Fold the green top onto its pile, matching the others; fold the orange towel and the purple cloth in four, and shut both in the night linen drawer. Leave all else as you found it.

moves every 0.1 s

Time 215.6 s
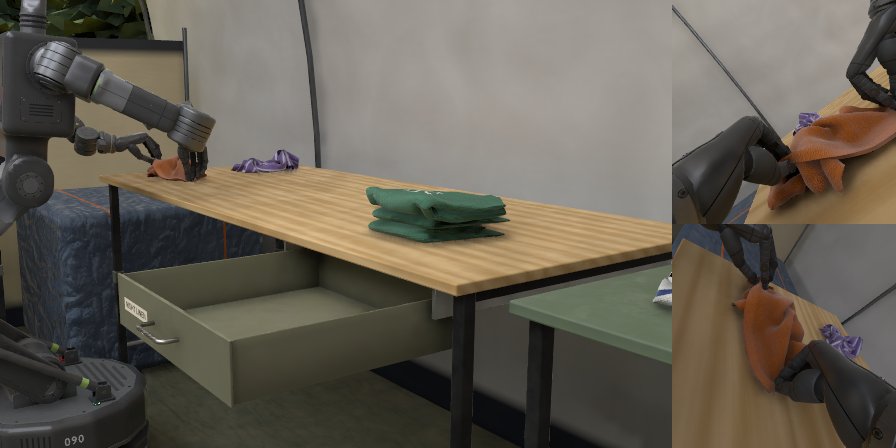C510 R390565826501600508503492600000t513543625i518550625m505547625r487548622l473549609e413524722 L358556865565571528435571472000t516464625i521450626m504450627r487453622l473451609e255497880

Rt508546473i498474487m501488493
Rt508545473
R500503498
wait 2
R500498498500501500500
R500497498499502500500t506532482i497482491m501494496r500504501l498504501
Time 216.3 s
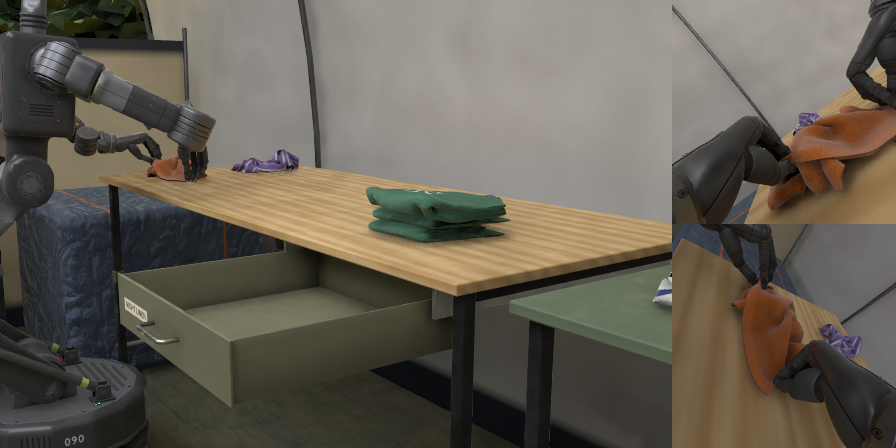C510 R391565825501600508503492600000t513548624i522549625m504547625r487548622l473549609e413524722 L358556865565571528435571472000t516464625i521450626m504450627r487453622l473451609e255497880

R500495498499502501500t503503496i500503499m499513501r499515502l497515503
R500493499499502501500t502478501i501523501m500525501r499524501l499527501
R500491499500502500500t502471502i499527500m500524501r500523499l501526499
R499491499500503500500t500470502i499520500m501515500r502513498l502515498
R498493499500506500500i498510499m501511499r501510499l502508499
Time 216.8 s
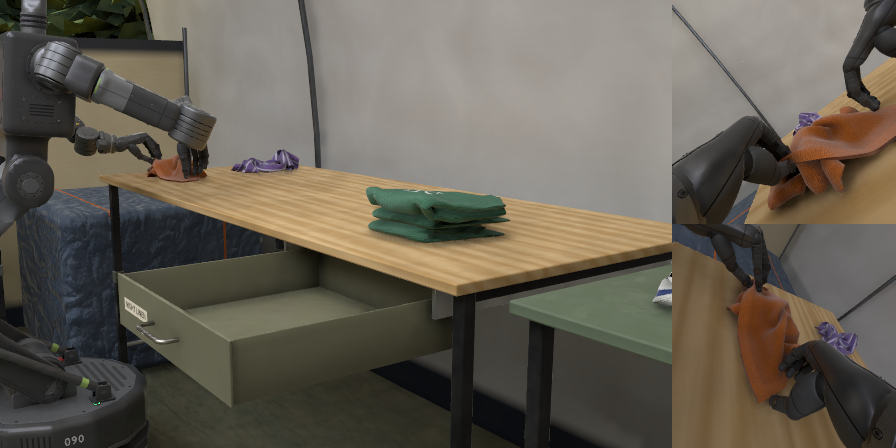C510 R390562825500600506509494599042t515519625i522577626m504574626r487575622l472579610e413523723 L358556865565571528435571472000t516464625i521450626m504450627r487453622l473451609e255497880

R497494500501508500500
R496495500501509500500
R496495500501510500500i500501500
R495495500501510500500
R495496499501510499500
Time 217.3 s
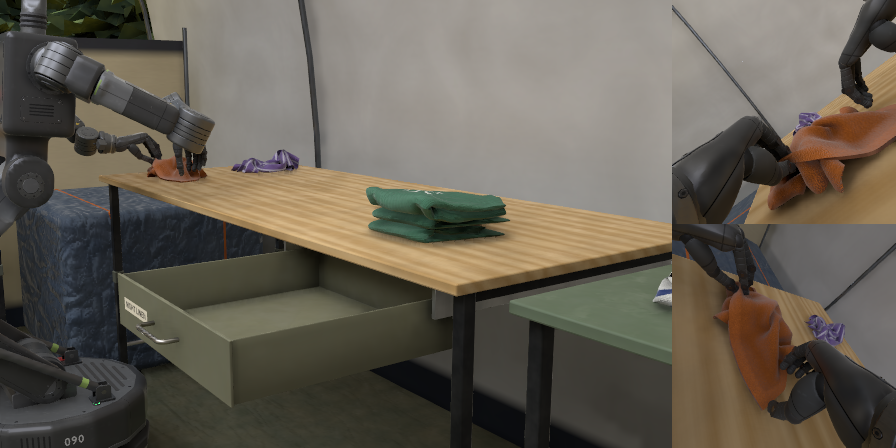C510 R388560826501600508526492596051t515514625i521579626m504580625r487580622l473582609e412525725 L358556865565571528435571472000t516464625i521450626m504450627r487453622l473451609e255497880

R495497499501511499500
R494498498501513499500
R493499498501514500500
R493500498501514500500
R495502499500509499500
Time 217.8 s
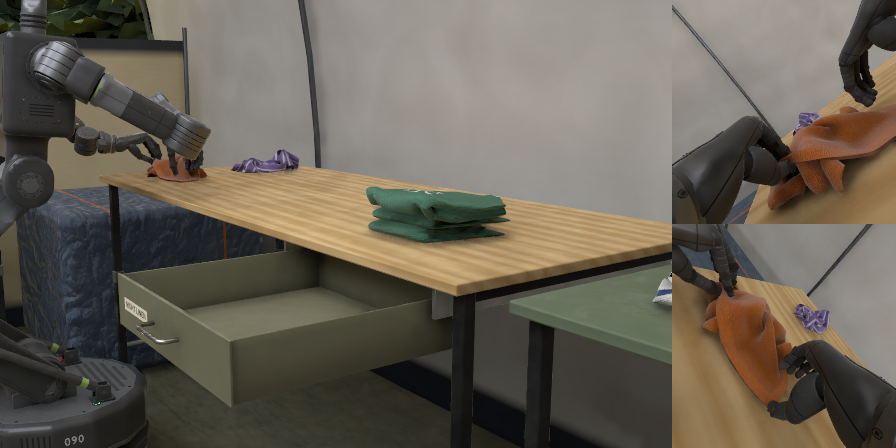C510 R386559825504600509545490589051t515514625i521579626m504580625r487580622l473582609e408529729 L358556865565571528435571472000t516464625i521450626m504450627r487453622l473451609e255497880

R498504499
hold
hold
hold
R499501498499503501500
R498503498499507502500e498501506
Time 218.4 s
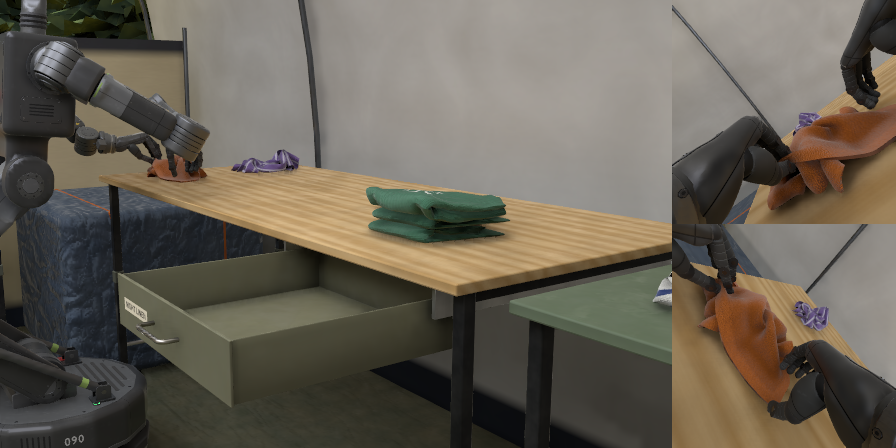C510 R385561825505600508549491587051t515514625i521579626m504580625r487580622l473582609e407530731 L358556865565571528435571472000t516464625i521450626m504450627r487453622l473451609e255497880

R497504498498508502500
R497504498498508501500
R497504498498508501500
R497503497498508502500
R499502498
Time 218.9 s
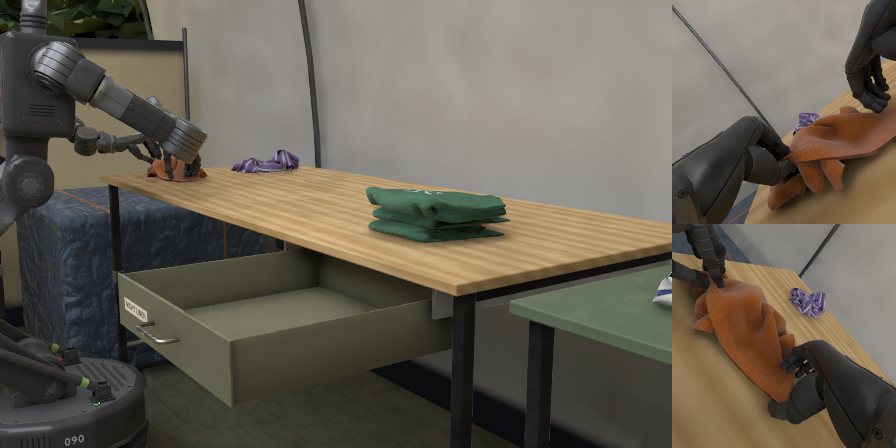C510 R384563825503600504560495580051t515514625i521579626m504580625r487580622l473582609e405532734 L358556865565571528435571472000t516464625i521450626m504450627r487453622l473451609e255497880

hold
R500499499
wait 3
R500500499
R500502499
R500503499
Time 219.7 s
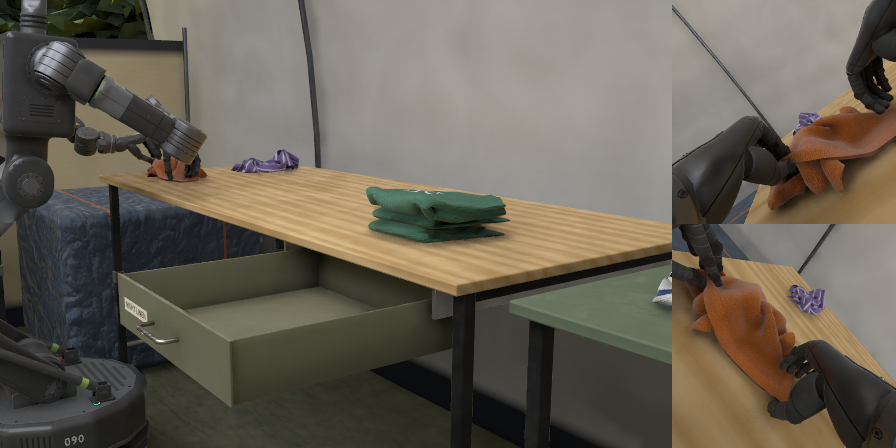C510 R384564824502600503562496578051t515514625i521579626m504580625r487580622l473582609e405532734 L358556865565571528435571472000t516464625i521450626m504450627r487453622l473451609e255497880

R500503499
R500503499
R500504499
R500504499
R500504499
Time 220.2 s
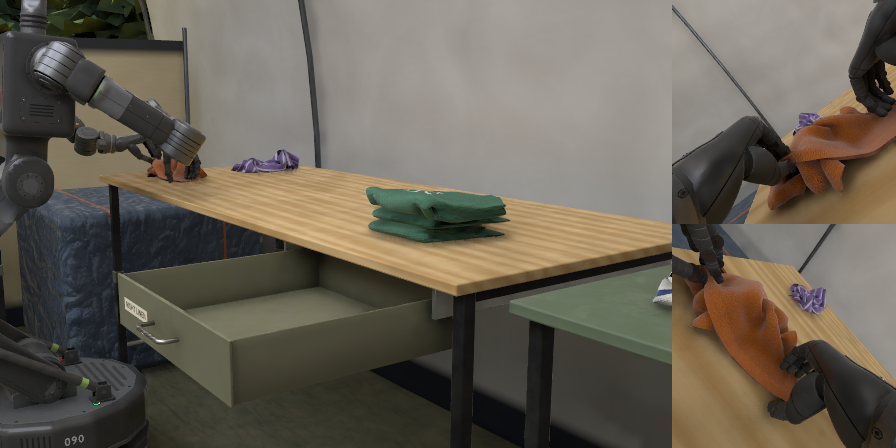C510 R384566824502600504562496578051t514514625i521579626m504579625r487580622l473582609e404533734 L358556865565571528435571472000t516464625i521450626m504450627r487453622l473451609e255497880

hold
Rt501501500m499500501
Rt501501500
R500503499t501501499
Ri501500500
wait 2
Rt501500500i501501500
Rm500501500
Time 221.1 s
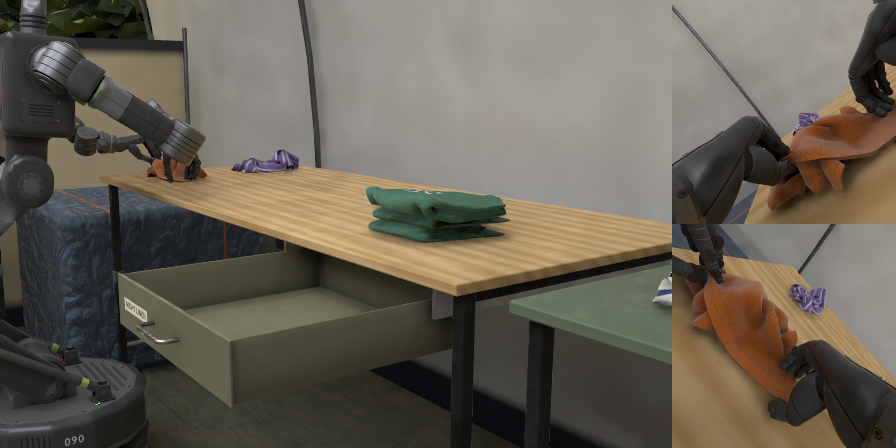C510 R384566825502600504562496578050t515514624i521579625m504579625r487580622l473582609e404533734 L358556865565571528435571472000t516464625i521450626m504450627r487453622l473451609e255497880

hold
Ri500501500
Rt501503501i500498500m500498500r500497500l500499500
Rt500505501i500495500m500495500r500495500l500496500
R501503500r500495500
Rt500505500i500495500m500495500r500494500l500496500
R502503500i500495500m500495500r500494500l500496500
R502503500t500506499i500495500r500494500
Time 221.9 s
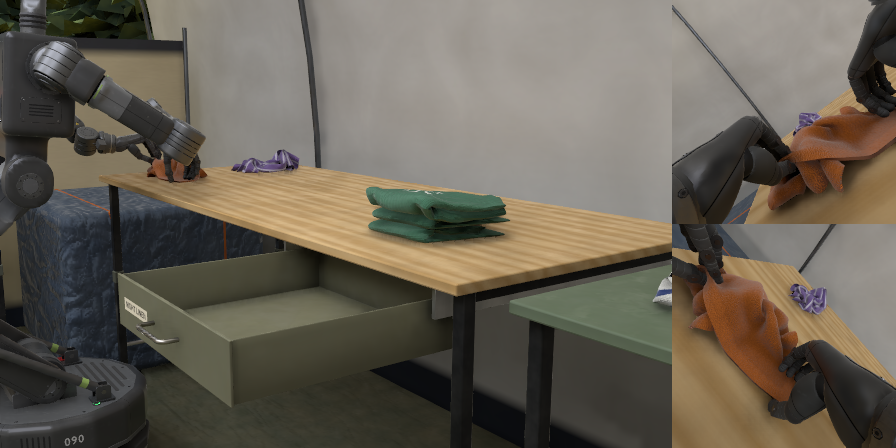C510 R384566825502600503562496578044t515515625i521574625m504574625r487573622l473577609e404533734 L358556865565571528435571472000t516464625i521450626m504450627r487453622l473451609e255497880

R502503500t500506500i500495500m500496500r500494500l500496500
R502503500t500506500i500495500m500496500r500494500l500496500
Rt500505500i500495500m500496500r500494500l500496500
R502503500t500506500i500495500m500496501r500494500l500496500
Rt500507500i500494500m500496501r500494500l500495500
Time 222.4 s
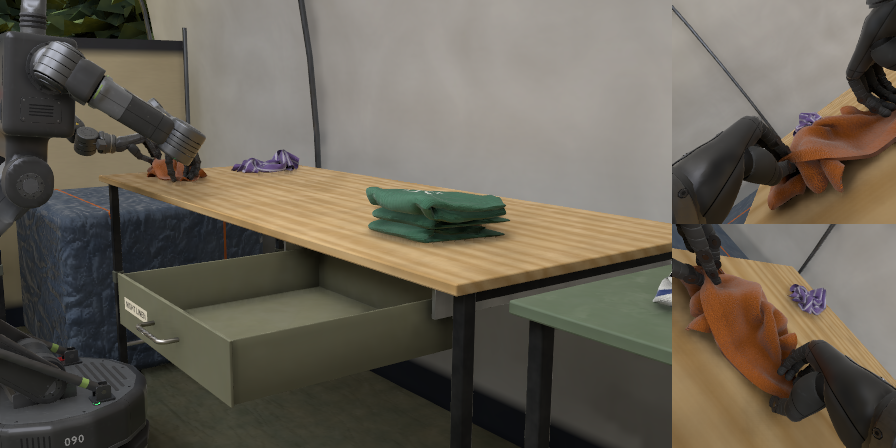C510 R385566826502600504562496578031t515522625i521567626m504567625r487562622l473570609e404533735 L358556865565571528435571472000t516464625i521450626m504450627r487453622l473451609e255497880

R501503500t500506500i500494500m500495500r500494500l500495500
R501503500t500506500i500494500m500495500r500494500l500495500
R501503500t500506500i500493500m500495500r500494500l500495500
R501504499t500506499i500493499m500495500r500494499l500495500
R501504499t500506499i500493499m500495500r500494499l500494500
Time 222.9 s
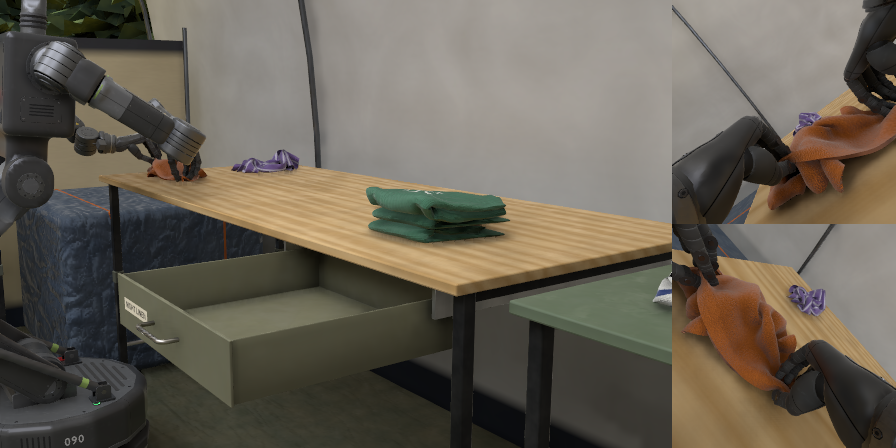C510 R385565827502600504562495578013t515531625i521559626m504560625r487553622l473562610e404533735 L358556865565571528435571472000t516464625i521450626m504450627r487453622l473451609e255497880

Rt500506500i500493500m500495500r500494500l500494500
Rm500495500l500494500
R499504498t500505500i500497499m500495500l500494500
Rt500506500i499499499m500495500l500494500
R499504498t500507500m500494500l500494500
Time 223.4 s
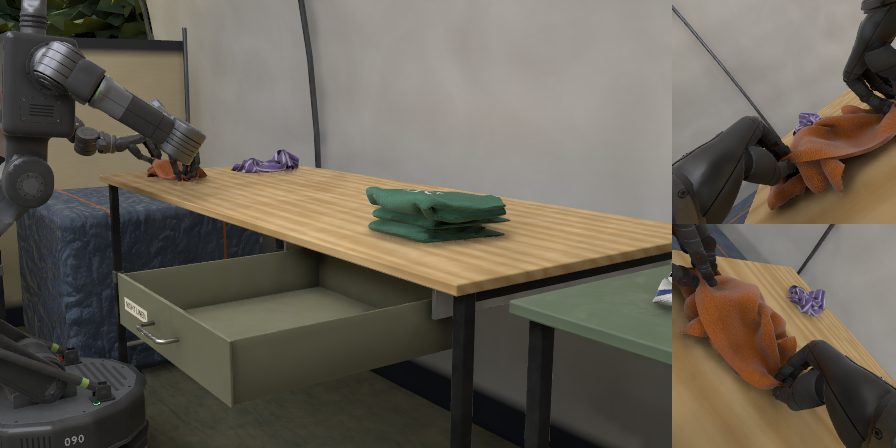C510 R386565827502600504562495578004t515535625i521554626m504554626r487547622l472553610e404533735 L358556865565571528435571472000t516464625i521450626m504450627r487453622l473451609e255497880

Rt501510497i499493498m500497499
Rt503528488i499482494m501491496
Rt506542477i498474489m501487493
Rt506546472i497472486m501485492
Rt506545473
Rt507545473
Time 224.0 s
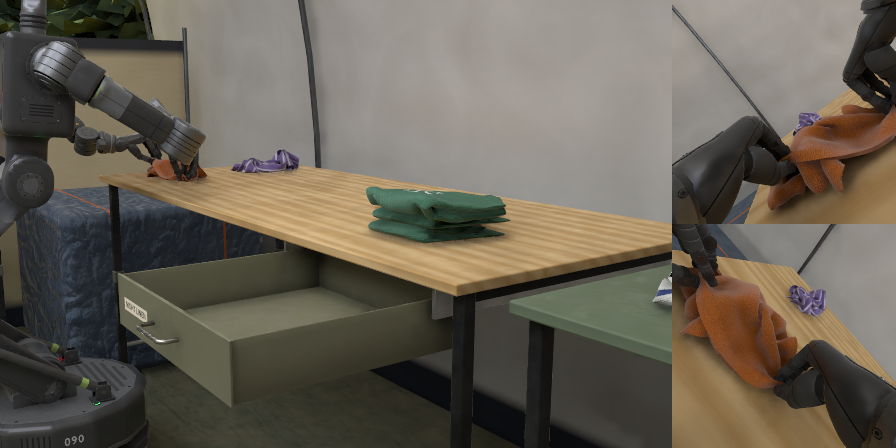C510 R385565827502600504562495578000t515538625i521552626m504553626r487547622l472548610e404533735 L358556865565571528435571472000t516464625i521450626m504450627r487453622l473451609e255497880

hold
R501499497 L501495500500500501500
R502490497501500499500 L503488501500501502500
R504481497502500497500 L505481502499502503500
R504476497503500497500 L505480502499502504500
R503475497503500497500 L504480502499501504500
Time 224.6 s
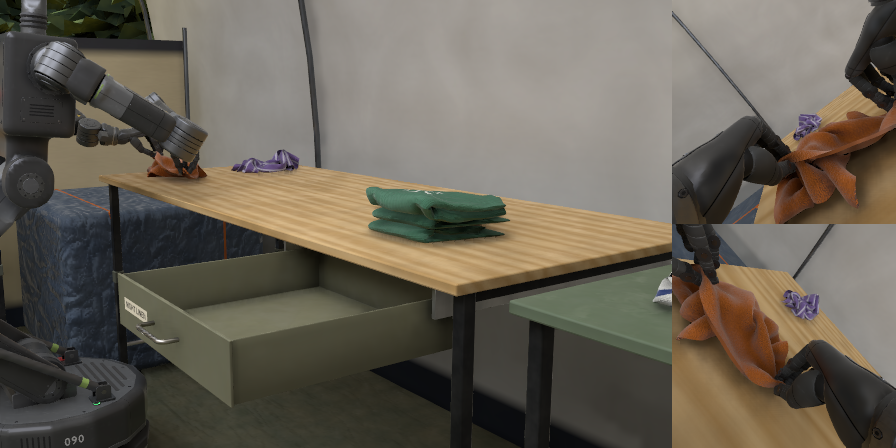C510 R387559826505600506562492578000t515538625i521552626m504553626r487547622l472548610e406531735 L360551866562574526432568472000t516464625i521450626m504450627r487453622l473451609e251494879

R503476497503501497500 L504480502499501504500
R505476498504501496500 L506480502498502504500
R507477498504500496500e506489499 L507480502498502503500
R508477499504500496500e507488498 L508480501499501503500
R508478499505501496500e506490499 L508480501499501504500
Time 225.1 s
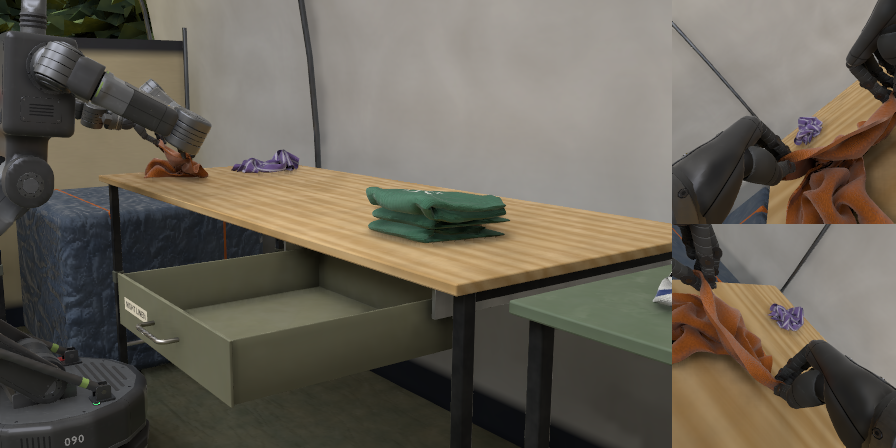C510 R390547826511599513562483577000t515538625i521552626m504553626r487547622l472548610e408526735 L362541868558578522427562472000t516464625i521450626m504450627r487453622l473451609e248491878

R508478499505501496500 L508481500499501504500
R508478499505500496500 L508480501499501503500
R508477499505500496500 L508480501499501503500
R508477499505501496500 L509480500499501503500
R508477499504501496500 L508481500499502504500
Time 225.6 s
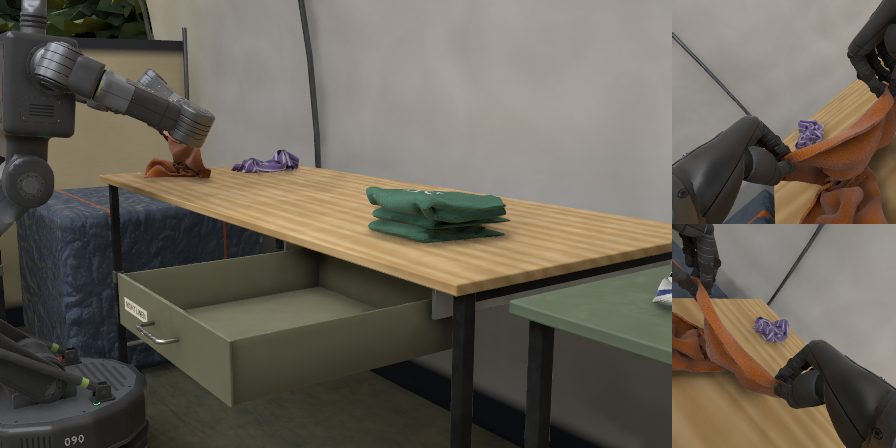C510 R394537827518596521561473574000t515539625i521552626m504553626r487547622l472548610e411522734 L366533868554582520423557472000t516464625i521450626m504450626r487453622l473451609e249489879

R508478499504501496500m501485492 L508481500499502504500
R508478498505500496500i497472486 L508481501499501503500
R508478498505500496500 L509480501499501503500
R508477499505501496500e505489498 L508480501499501504500
R507478499505501496500t507545473e505488499 L508480500499501504500
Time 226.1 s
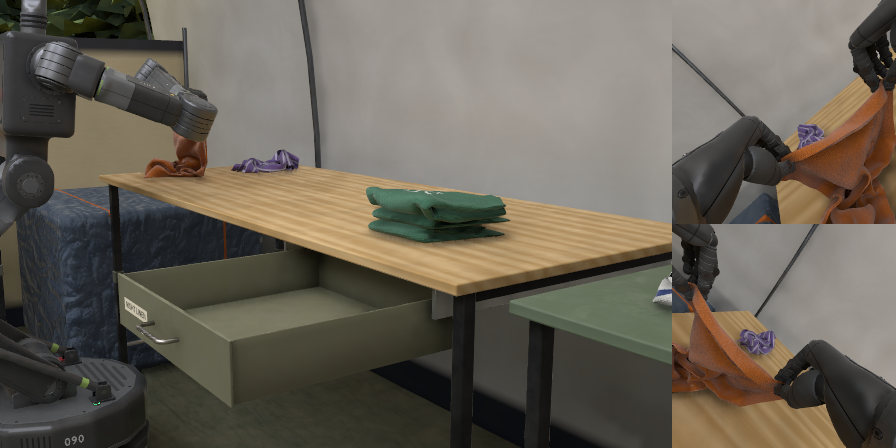C510 R399526827525593528560463571000t515539625i521552626m505553626r487547622l472548610e413518733 L371523869549585516419552473000t516464625i521450626m504450626r487453622l473451609e253486880

R507478499505500496500 L508480500499501503500
R508478499505500496500 L508481500499501503500e510489503
R509477498504501497500 L508479499499501503500e510488503
R509476496 L509477497e510489503
R509476494501500499500 L509476495500500500500e511491501
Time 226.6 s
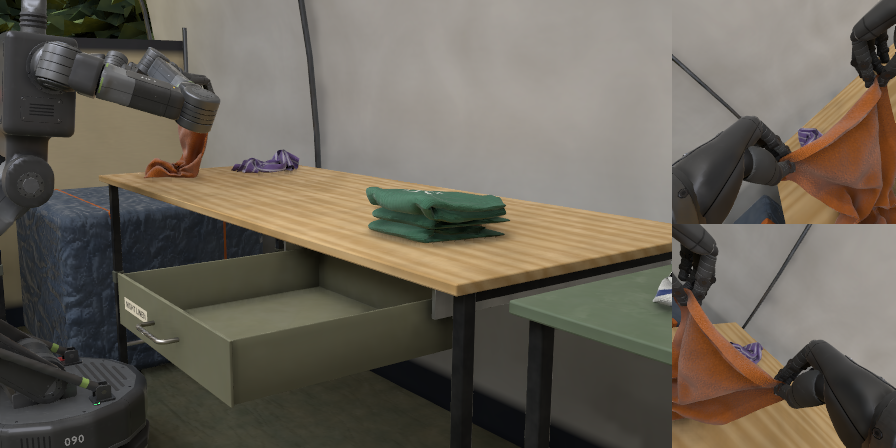C510 R403514827530589535558454567000t515539625i521552626m505553626r487547622l472548610e415512732 L375512869544589514415547474000t516464625i521450626m504450626r487453622l473451609e258480881

R510474494 L510475495e511488501
R509475494 L510475494501500499500
R510475494 L510474494
R510475494 L509475494
R510475494501500499500 L509475494500500499500
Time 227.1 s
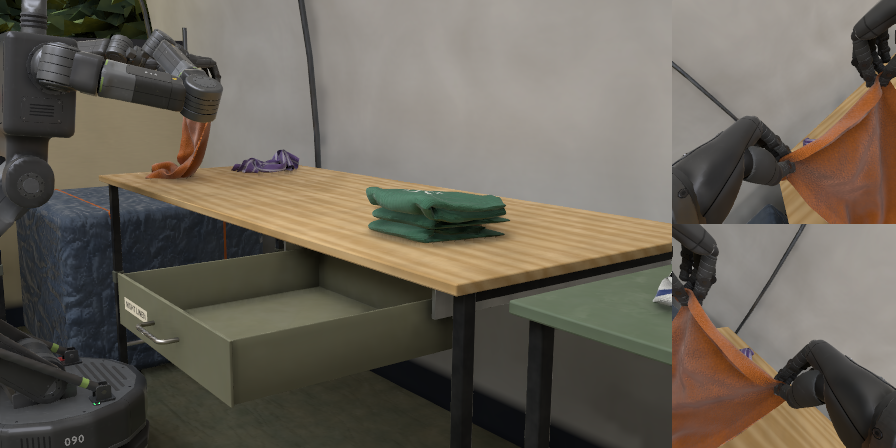C510 R409501825531588535558453567000t515539625i521552626m505553626r487547622l472548610e418506731 L380500867545588515416548474000t516464625i521450626m504450626r487453622l473451609e264475882

R510474495 L509474495
R509475495 L509474494
R509475494 L510475494
R510475494501500500500 L510475494501500499500
R510475494e503484496 L510475494e511485498
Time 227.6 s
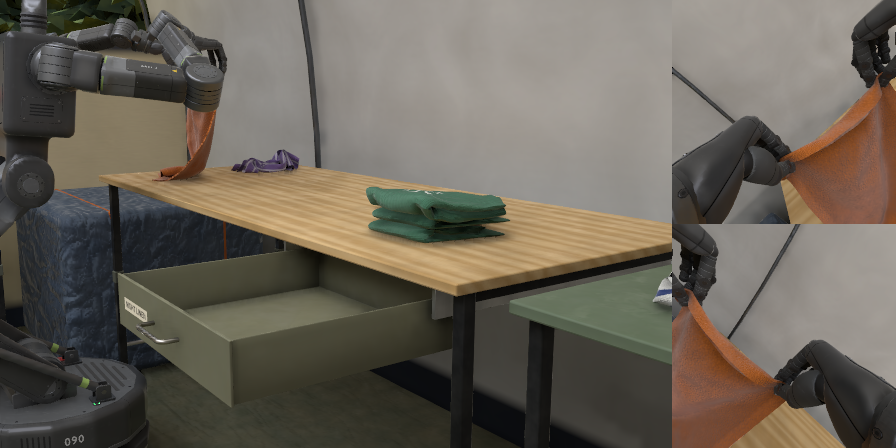C510 R414489822532588536557452567000t515539625i521552626m505553626r487547622l472548610e419499730 L386487865546587515417549474000t516464625i521450626m504450626r487453622l473451609e270469882

R510475494501500499500 L509475494e512485497
R509474494 L509474494500500499500e511486497
R509475494 L509475494e511487497
R508479495 L507479496
L504489497
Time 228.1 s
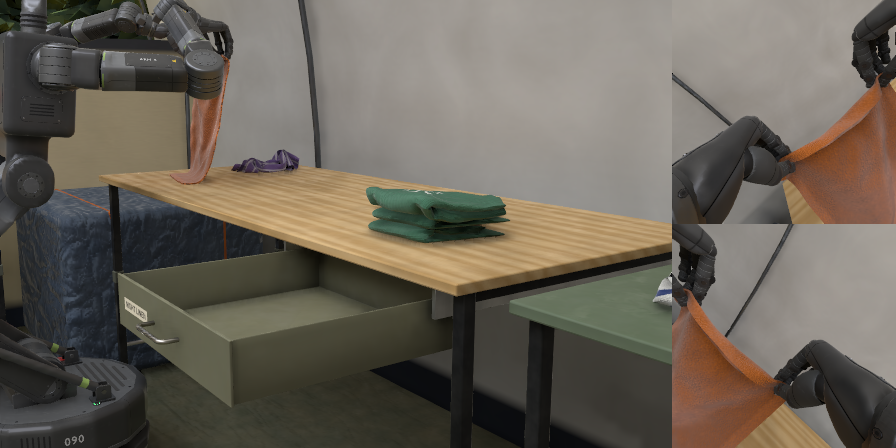C510 R419477820532587537557451566000t515539625i521552626m505553626r487547622l472548610e420491729 L390476863547587515417550474000t516464625i521450626m504450626r487453622l473451609e276462881

hold
R499499499
hold
hold
hold
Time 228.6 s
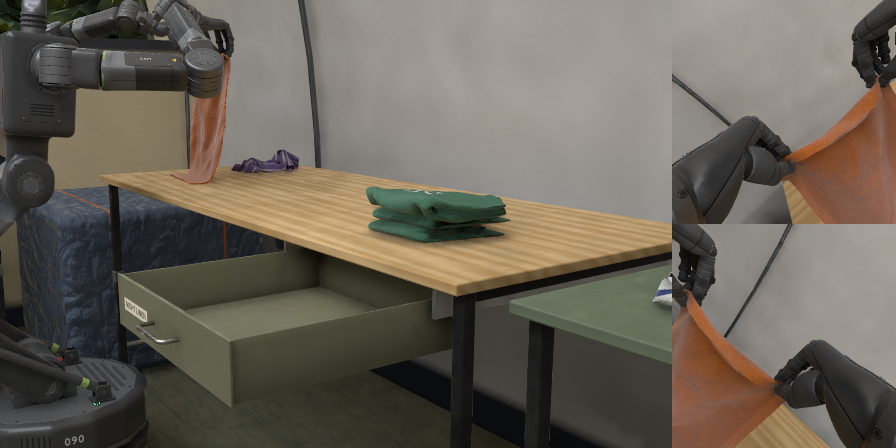C510 R419476820532587537557451566000t515539625i521552626m505553626r487547622l472548610e420491729 L391475863547587515417550474000t516464625i521450626m504450626r487453622l473451609e276461880

hold
hold
hold
hold
hold
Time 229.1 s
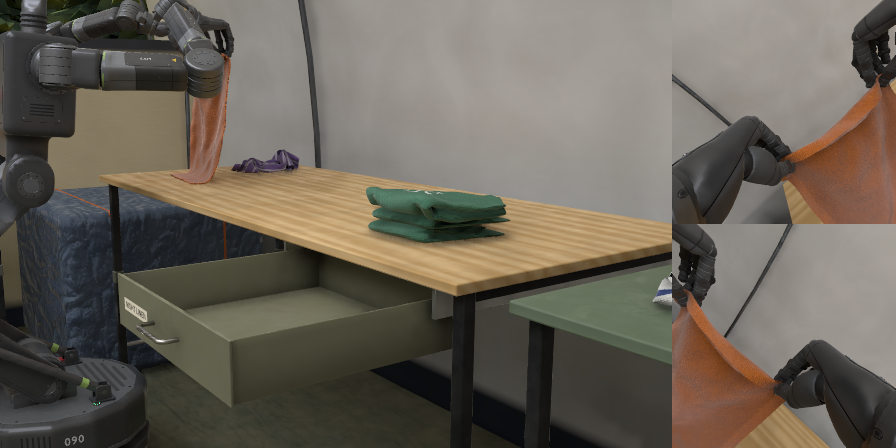C510 R419476820532587537557451566000t515539625i521552626m505553626r487547622l472548610e420491729 L391475863547587515417550474000t516464625i521450626m504450626r487453622l473451609e276461880

hold
hold
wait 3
R498492495501500500500 L498492496
R497484491 L496485493
R496480489 L495481490
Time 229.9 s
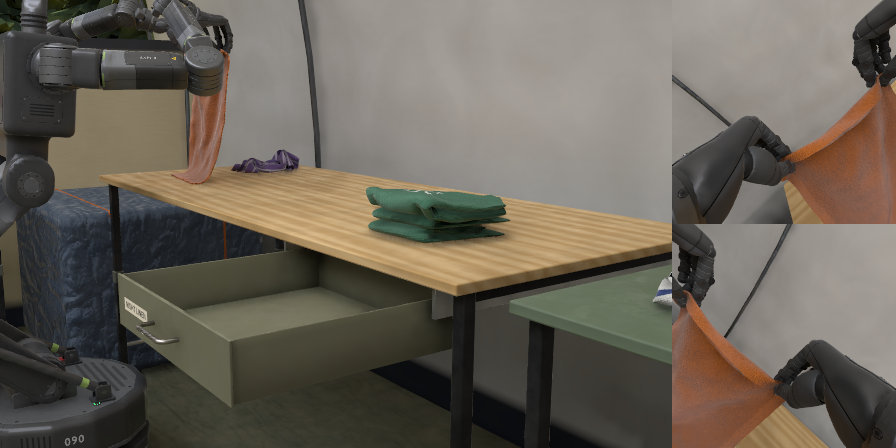C510 R419472819532587537557451566000t515539625i521552626m505553626r487547622l472548610e420490728 L390471862548587515417550474000t516464625i521450626m504450626r487453622l473451609e276460880

R496480489 L495482490
R496481489 L495482491
R496481489501500499500 L495482492
R496481489 L496482491
R496480489 L496481490
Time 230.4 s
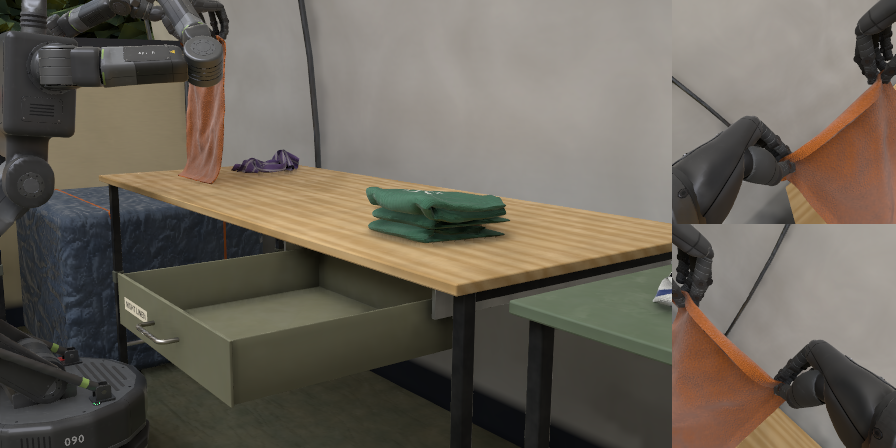C510 R417463814533586538556450566000t515539625i521552626m505553626r487547622l472548610e421484728 L388463858548587515417550474000t516464625i521450626m504450626r487453622l473451609e277457879

R496481489 L495482491e500489495
R495482489 L495483491
R494485487 L494485488
R493489484500499500500 L493489484
R493491482 L492492483500501500500
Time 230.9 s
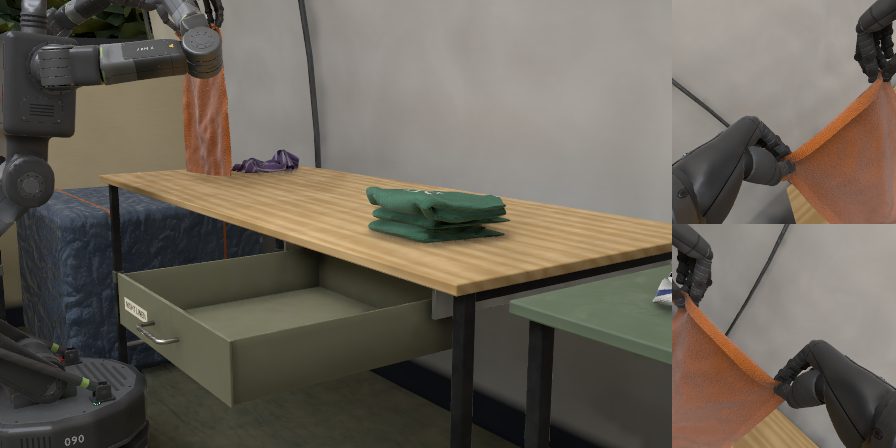C510 R414456808532587538556450566000t515539625i521552626m505553626r487547622l472548610e420479726 L385456852548587515417550474000t516464625i521450626m504450626r487453622l473451609e277452877

R494492482500499500500 L493492483
R493492483e502495489 L493491483500501500500
R493492482500499500500e501489484 L492491483500501500500
R493492482500499500500e501487480 L492491483
R492492482e500488483 L492491482500501500500
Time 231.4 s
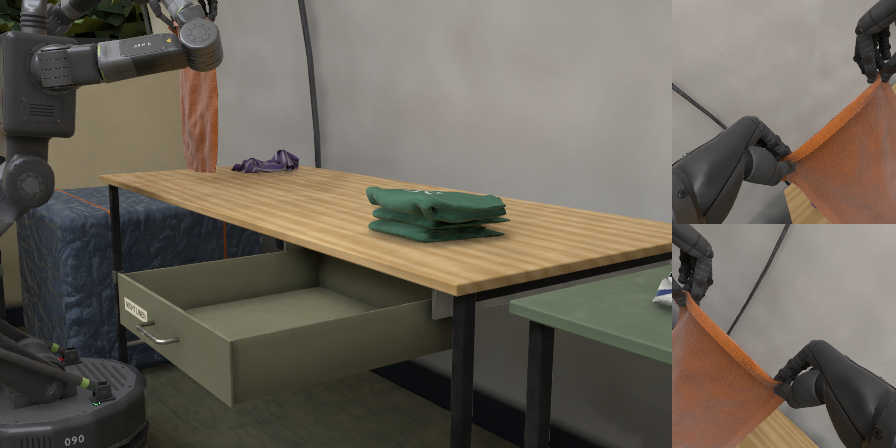C510 R411452799532586539555450567000t515539625i521552626m505553626r487547622l472548610e421475720 L381452844548587514417550476000t516464625i521450626m504450626r487453622l473451609e277449875

R492492482500499500500e500489482 L492493482
R493492484e500489480 L493493485500501500500
R496494489500499500500e499491485 L495495490
hold
L499499499
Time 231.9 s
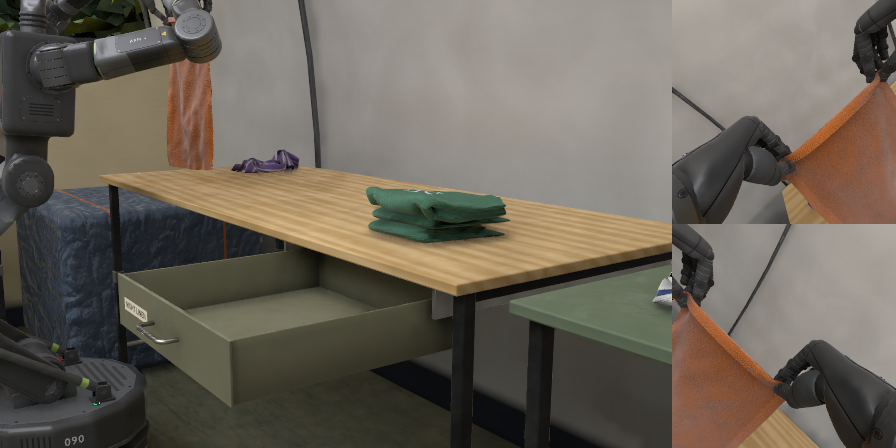C510 R409450794532586539554450567000t515539625i521552626m505553626r487547622l472548610e421470712 L379450838548587513417550477000t516464625i521450626m504450626r487453622l473451609e277446874

hold
hold
R499499499
hold
R498499498 L498498499
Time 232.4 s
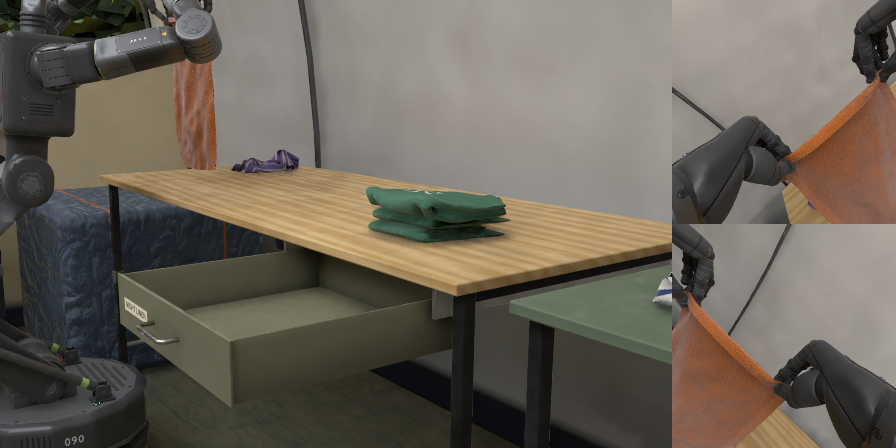C510 R409450794532586539554450567000t515539625i521552626m505553626r487547622l472548610e421470712 L379450839548587513417550477000t516464625i521450626m504450626r487453622l473451609e277446874

hold
R499499499
hold
hold
hold
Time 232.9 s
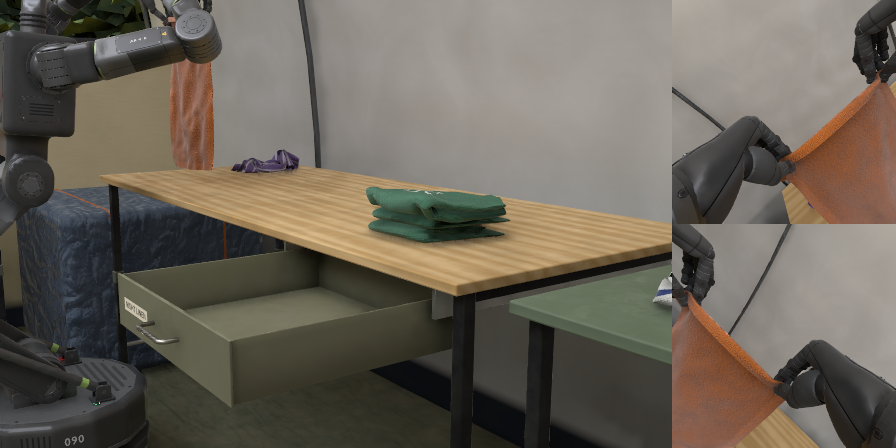C510 R409450794532586539554450567000t515539625i521552626m505553626r487547622l472548610e421470712 L379450839548587513417550477000t516464625i521450626m504450626r487453622l473451609e277446874

B500498500
B500492500
B500482500
B499471501
B499460501
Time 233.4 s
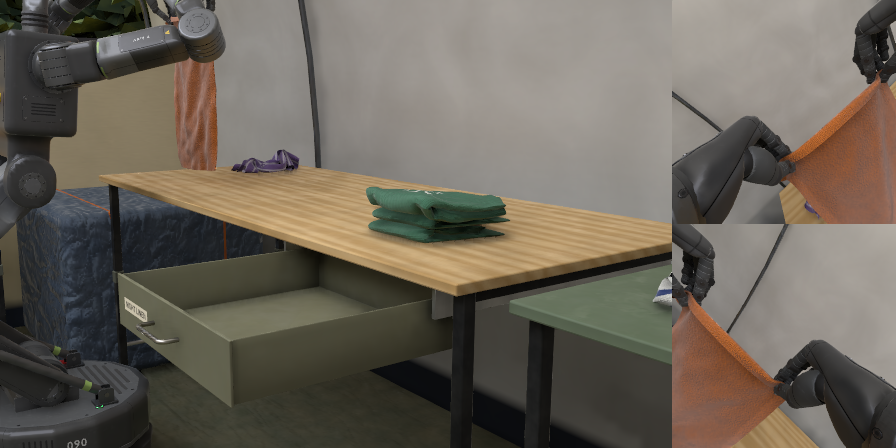C510 R413450788532587539554450568000t515539625i521552626m505553626r487547622l472548610e425470706 L383450832548587513417550476000t516464625i521450626m504450626r487453622l473451609e281446868

B499452500
L500498497501500500500 B499445500
B498440501
B498436501
B498434501
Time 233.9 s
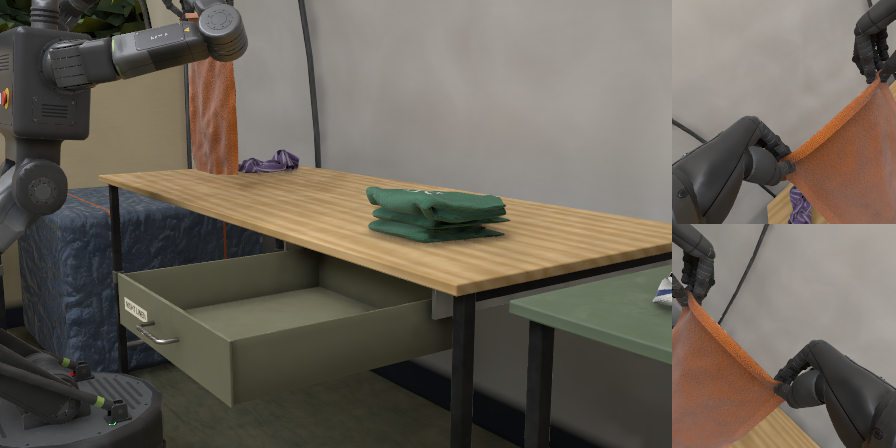C510 R429450761531586539554450568000t515539625i521552626m505553626r487547622l472548610e440470682 L399450805548586514417550477000t516464625i521450626m504450626r487453622l473451609e295446843

B499433501
B499433501
B498437501
B498441501
L497499502 B499446501
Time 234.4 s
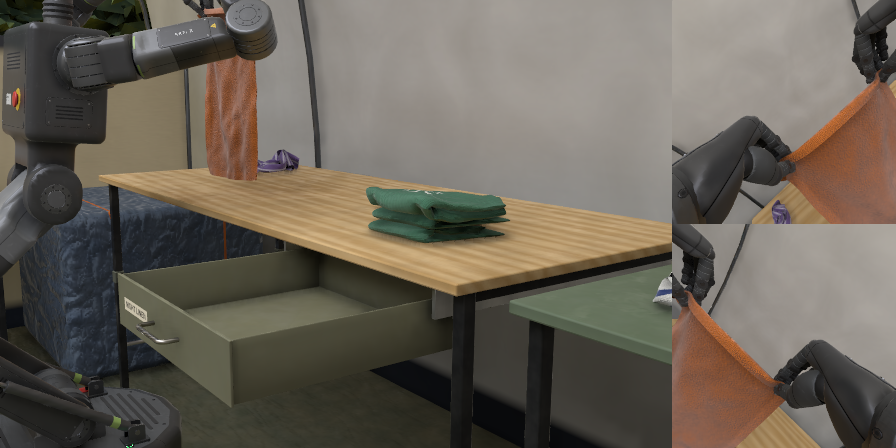C510 R447450732531586540554450568000t515539625i521552626m505553626r487547622l472548610e458470653 L417450776548587514417550477000t516464625i521450626m504450626r487453622l473451609e313446813

B499454500
B499462500
B499471501
B500482501
B500492500
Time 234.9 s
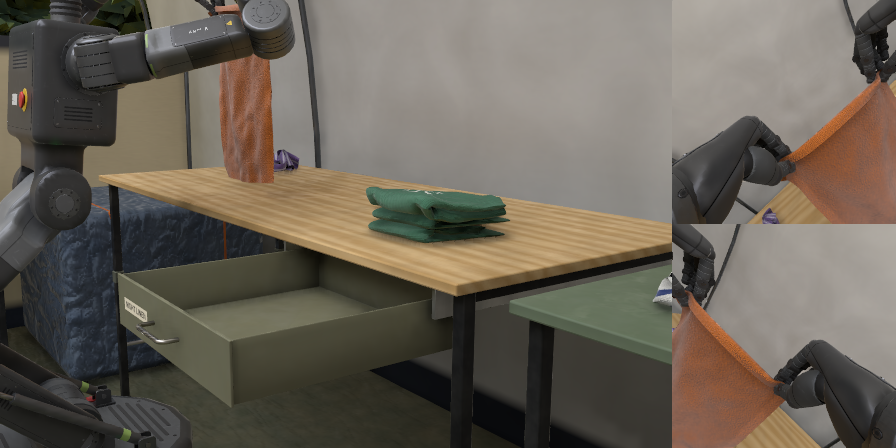C510 R455450718531586540553450568000t515539625i521552626m505553626r487547622l472548610e468470638 L425450763548586515417550476000t516464625i521450626m504450626r487453622l473451609e322446798

hold
hold
hold
hold
hold
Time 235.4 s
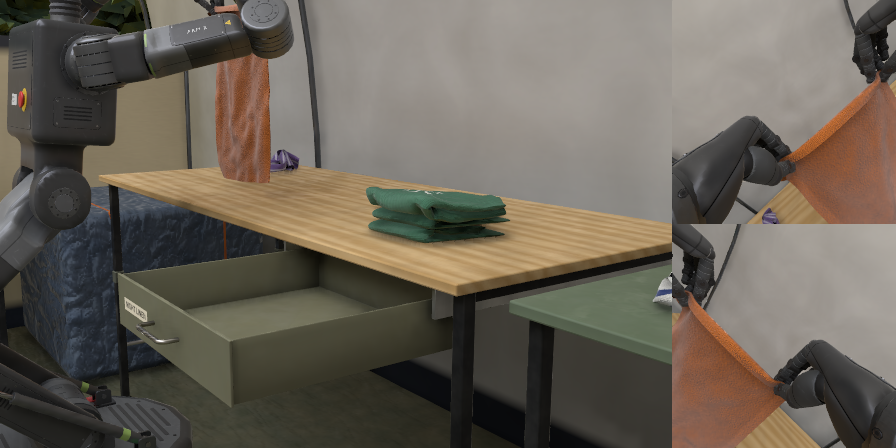C510 R455450719531586539553450568000t515539625i521552626m505553626r487547622l472548610e468470638 L425450764548586514417550476000t516464625i521450626m504450626r487453622l473451609e322446798

hold
hold
hold
hold
hold
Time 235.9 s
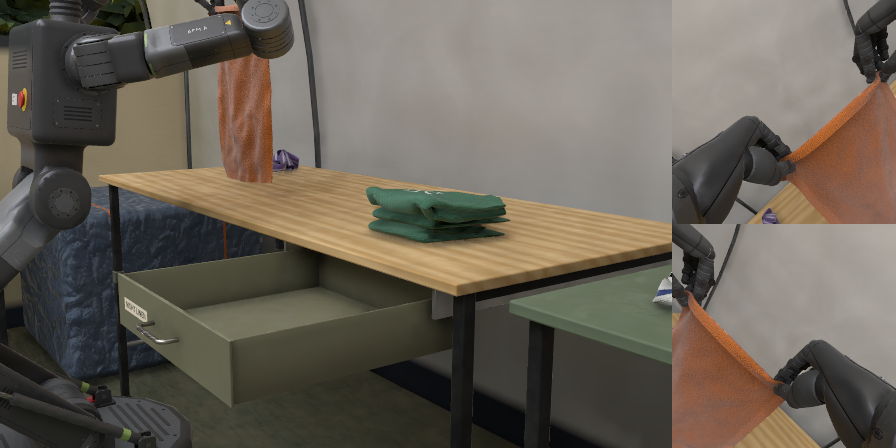C510 R455450719531586539553450568000t515539625i521552626m505553626r487547622l472548610e468470638 L425450764548586514417550476000t516464625i521450626m504450626r487453622l473451609e322446798

hold
hold
hold
hold
hold
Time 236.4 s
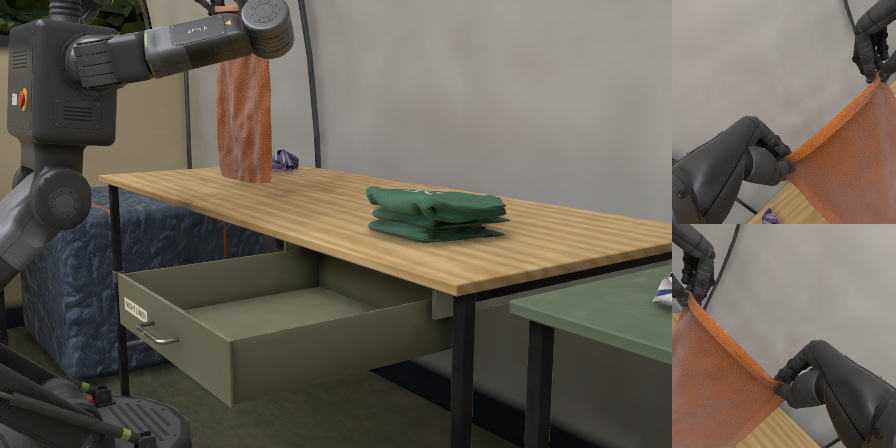C510 R455450719531586539553450568000t515539625i521552626m505553626r487547622l472548610e468470638 L425450763548586514417550476000t516464625i521450626m504450626r487453622l473451609e322446798

hold
hold
hold
hold
hold
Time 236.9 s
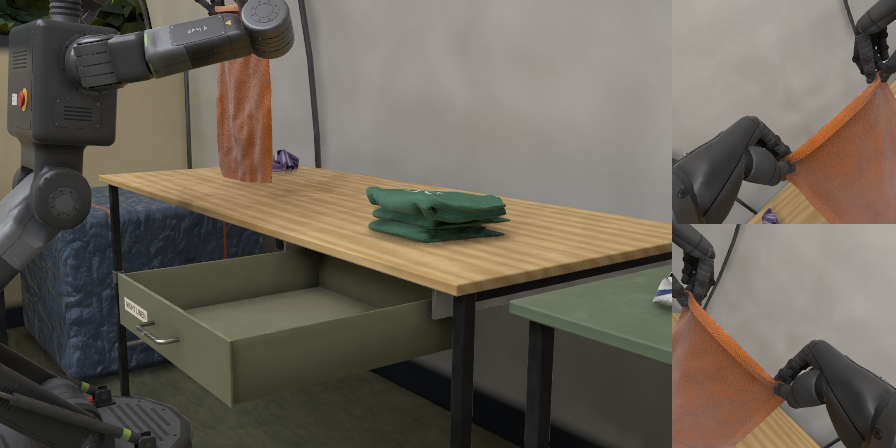C510 R455450719531586539553450568000t515539625i521552626m505553626r487547622l472548610e468470638 L425450764548586514417550476000t516464625i521450626m504450626r487453622l473451609e322446798

hold
hold
hold
hold
hold
hold
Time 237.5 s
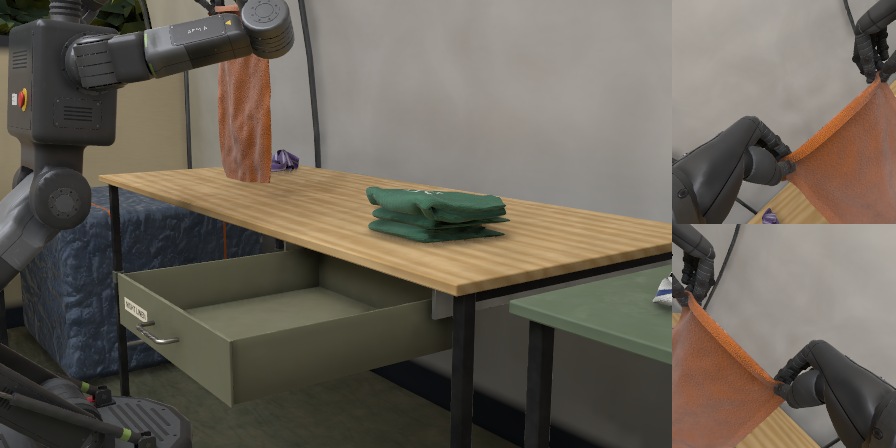C510 R455450719531586539553450568000t515539625i521552626m505553626r487547622l472548610e468470638 L425450764548586514417550476000t516464625i521450626m504450626r487453622l473451609e322446798

R498504498 L498504498
R496509497 L497510497
R495512496 L496513497500501500500
R495512496500501500500 L496512497
R496512497 L495512497
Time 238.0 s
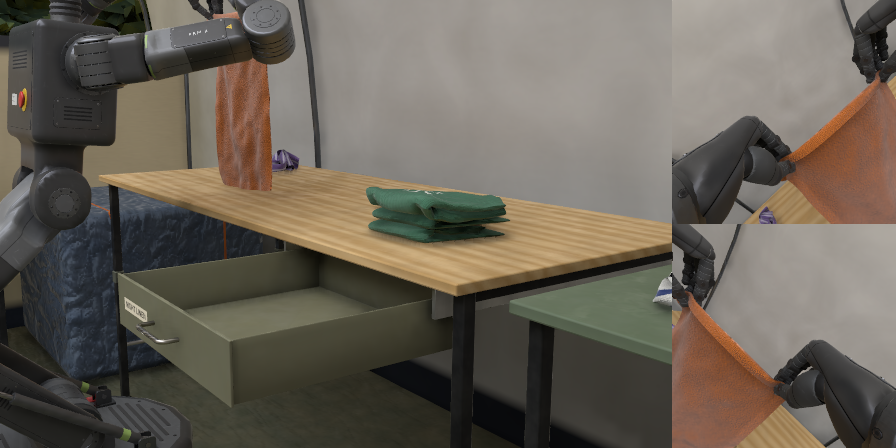C510 R453455718532586539554450568000t515539625i521552626m505553626r487547622l472548610e468473636 L424455763549586514417550477000t516464625i521450626m504450626r487453622l473451609e321448799

R497512498 L497512497
R502512501499500501500 L502512501499501501500
R508512504 L508512505499501502500
R512511506499500501500 L511511507499500502500
R512511507499500501500 L512512507500500502500
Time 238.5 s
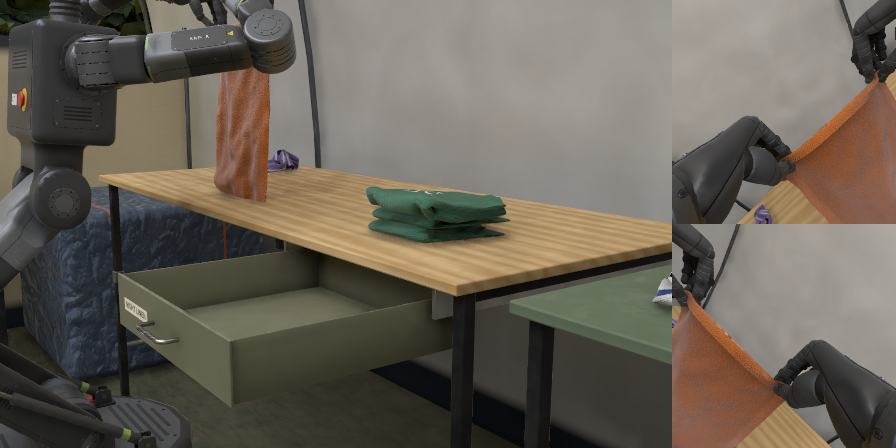C510 R456462720530588538555452568000t515539625i521552626m505553626r487547622l472548610e469478636 L427462764547588512415548477000t516464625i521450626m504450626r487453622l473451609e322451800

R511512507499500501500 L512512507
R511512507499500501500 L511511507500500501500e506501500
R511511507499500501500 L511510506499499502500
R511509506499500501500 L511510506
R511509506498501501500 L512510507500500502500
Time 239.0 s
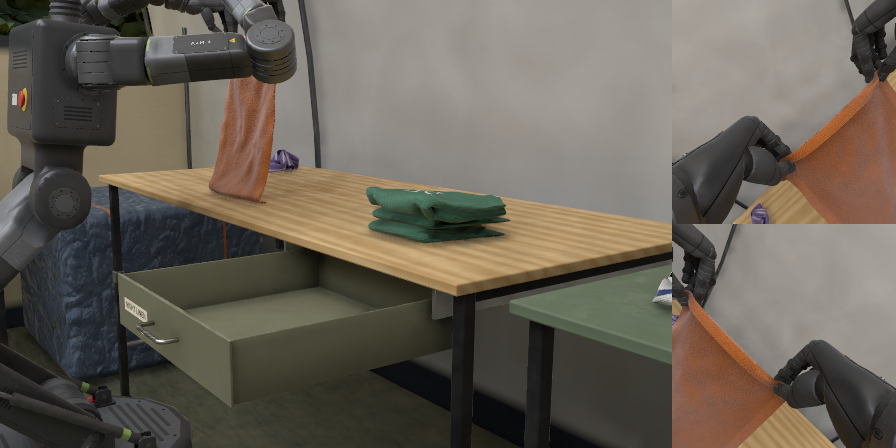C510 R462468724528589536556454569000t515539625i521552626m505553626r487547622l472548610e469482636 L433469768544589512414546476000t516464625i521450626m504450626r487453622l473451609e326452801

R512510507 L512510508500500502500
R511510507499500501500 L511509507
R511510507499500501500 L511509506499499502500
R512509507499501501500 L511509506
R512509507499501501500 L511509507500499502500
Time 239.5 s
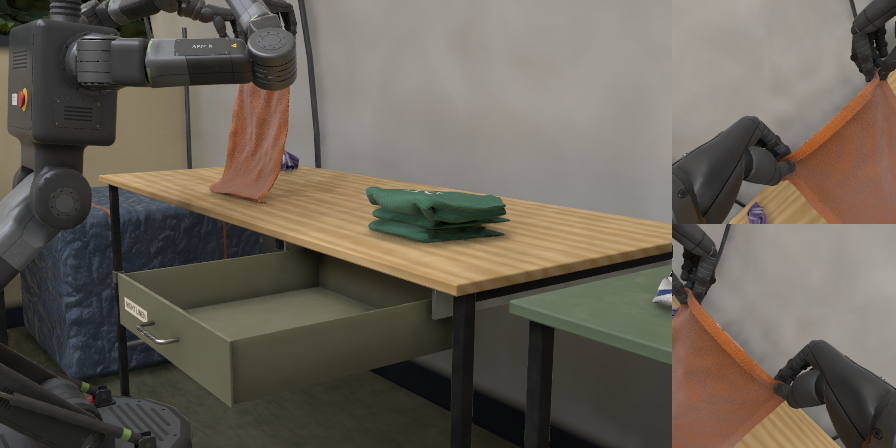C510 R469474728527591533558458570000t515539625i521552626m505553626r487547622l472548610e470486637 L439474773541591511413542475000t516464625i521450626m504450626r487453622l473451609e331454802

R512509507499500501500 L511510507500500502500
R511509506499500501500 L511510507500500502500
R511510506499501501500 L511510507
R510511506499501501500 L511510506499499501500e508500499
R510512506498500501500 L510511506499499502500
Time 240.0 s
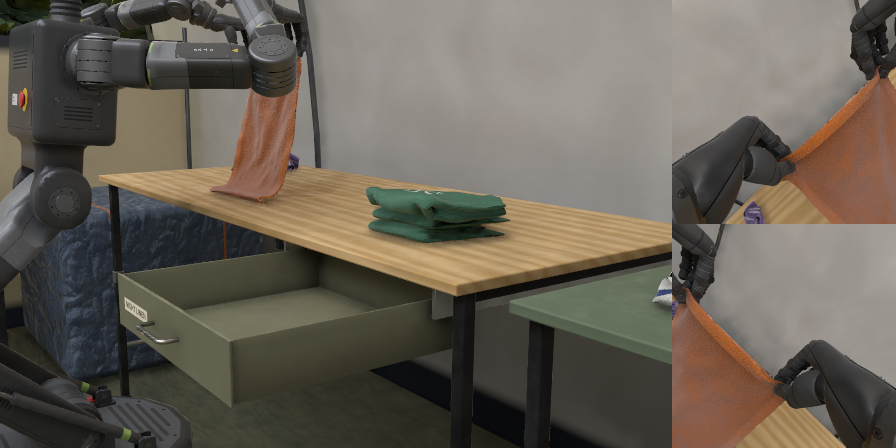C510 R474479732525592531559460570000t515539625i521552626m505553626r487547622l472548610e470489638 L445479776538592511412540474000t516464625i521450626m504450626r487453622l473451609e335456802

R510511506 L510511506
R510510506499501501500 L510511506500499501500
R510511506499501501500 L510511506500499501500
R510511506499501501500 L510511506499500502500
R510511506499500501500e500503501 L510511506499500502500
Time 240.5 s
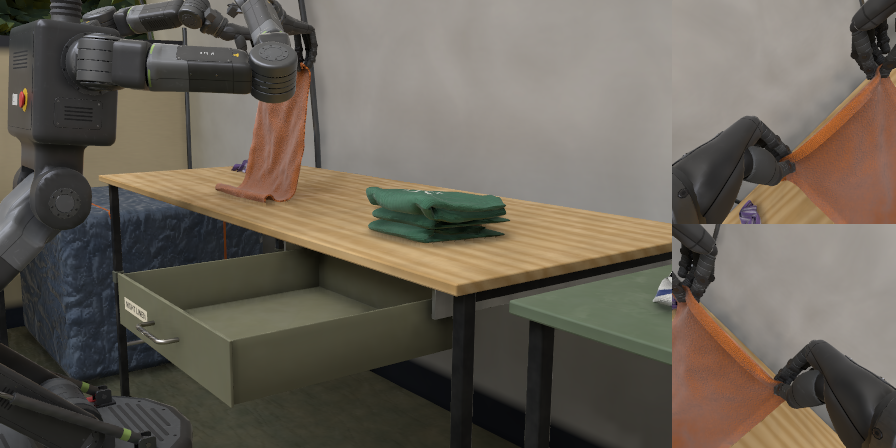C510 R480486736524593528561464571000t515539625i521552626m505553626r487547622l472548610e469492639 L451486780535593510411536473000t516464625i521450626m504450626r487453622l473451609e340457802

R510511506499500501500 L510511506
R510511506499501501500 L510511506500499501500
R510511506499501501500 L510511506500499502500
R510511506 L510511507
R510511506499500501500 L510510506500500501500
